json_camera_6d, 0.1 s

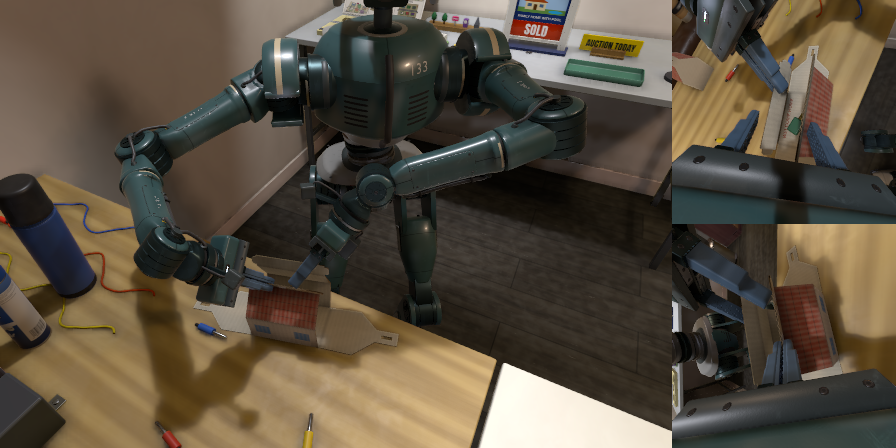R -128 108 793, 62 32 72, -18 95 -26, 1. L -60 87 792, -59 73 34, 22 -26 94, 68. Base. Camera 1552, -3 -75 -67
{"right": {"position": [-0.128, 0.108, 0.793], "rotation": [0.767, -0.034, -0.641, -0.178, 0.948, -0.263], "gripper": 0.001}, "left": {"position": [-0.060, 0.087, 0.792], "rotation": [-0.772, -0.635, 0.009, 0.223, -0.257, 0.940], "gripper": 0.068}, "base": [0.000, 0.000, 0.000]}

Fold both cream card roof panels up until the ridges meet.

{"right": {"position": [-0.129, 0.111, 0.794], "rotation": [0.768, -0.033, -0.640, -0.178, 0.948, -0.263], "gripper": 0.000}, "left": {"position": [-0.061, 0.094, 0.788], "rotation": [-0.777, -0.627, -0.056, 0.232, -0.369, 0.900], "gripper": 0.068}, "base": [0.000, 0.000, 0.000]}
